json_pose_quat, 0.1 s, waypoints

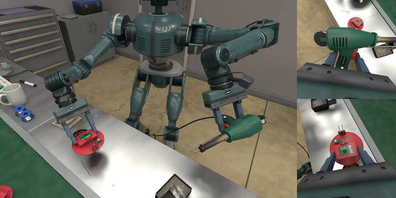R 642 -127 839, 32 51 -80, 85 -53 -1, 67. L 570 350 940, 35 40 -85, 49 -85 -19, 51. Base. Camera 989 207 1310, -78 -21 -59, -26 97 0
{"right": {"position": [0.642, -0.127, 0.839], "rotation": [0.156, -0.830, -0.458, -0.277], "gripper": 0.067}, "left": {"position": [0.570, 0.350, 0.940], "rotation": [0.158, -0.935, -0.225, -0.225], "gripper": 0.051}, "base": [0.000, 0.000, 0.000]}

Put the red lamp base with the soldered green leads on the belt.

{"right": {"position": [0.668, -0.205, 0.843], "rotation": [0.112, -0.893, -0.323, -0.294], "gripper": 0.065}, "left": {"position": [0.572, 0.362, 0.843], "rotation": [0.140, -0.937, -0.242, -0.211], "gripper": 0.042}, "base": [0.001, 0.001, 0.000]}
